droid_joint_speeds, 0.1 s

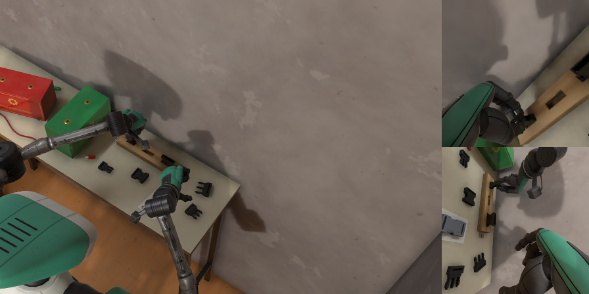R joints 47 25 -34 123 17 -85 -15, 559 -92 962, 55 -33 -77, 63 77 12, 47, tips 15 4 124, 15 89 125, 6 43 74, -10 40 66, -22 39 59. L joints 78 31 -65 78 37 -76 35, 678 185 861, -1 24 -97, -100 5 2, 7, tips 15 -34 125, 23 -56 125, 5 -55 125, -10 -43 56, -22 -42 51. Torso joints 198. Camera -225 -524 2455, 53 23 -82, 51 -86 9

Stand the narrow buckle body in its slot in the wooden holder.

[0.00, 0.00, 0.00, 0.01, 0.00, 0.00, 0.00, 0.52, 0.000, 0.000, 0.000, 0.000, 0.000, 0.000, 0.000, 0.000, 0.000, 0.000, 0.000, 0.000, 0.000, 0.000, 0.000, -0.03, 0.00, -0.01, 0.01, -0.03, 0.03, 0.02, 1.00, 0.000, 0.000, 0.000, 0.000, 0.000, 0.000, 0.000, 0.000, 0.000, 0.000, 0.000, 0.000, 0.000, 0.000, 0.000, 0.000]
